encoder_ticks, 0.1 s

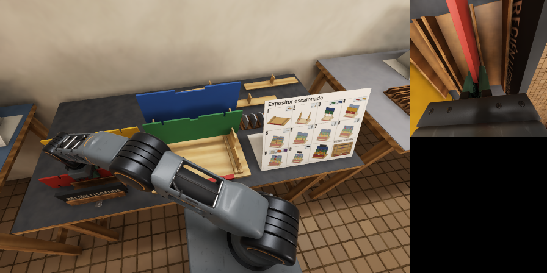R joints -59 63 55 0 63 148, 372 523 68, 0 -1 -100, -100 -3 0, 6. Torso joints 462. Base. Camera 12 155 720, 57 -10 -81, -17 -99 0
1374,2760,2672,2045,2764,3730,6,462,0,0,2048

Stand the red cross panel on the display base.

1374,2748,2674,2045,2773,3731,0,462,0,0,2048
